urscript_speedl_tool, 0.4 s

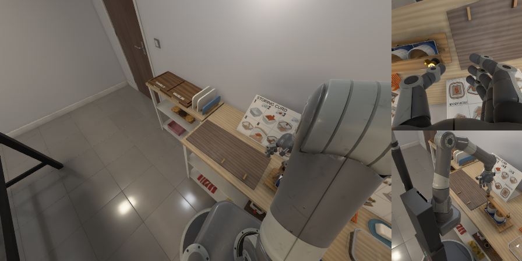R 444 638 316, 0 100 -1, -54 1 84, 52, tips 0 -38 176, 30 36 178, 0 37 179, -30 36 178. Base. Camera 836, 0 79 61, 100 0 0

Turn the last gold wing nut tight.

speedl(in_tool([-0.028, -0.075, 0.000, 0.00, 0.00, 0.00]), a=5)
rq_move(170)
set_thumb([0.000, 0.000, 0.000])
set_index([0.000, 0.000, 0.000])
set_middle([0.000, 0.000, 0.000])
set_ring([0.000, 0.000, 0.000])
set_base([0.000, 0.000, 0.000])
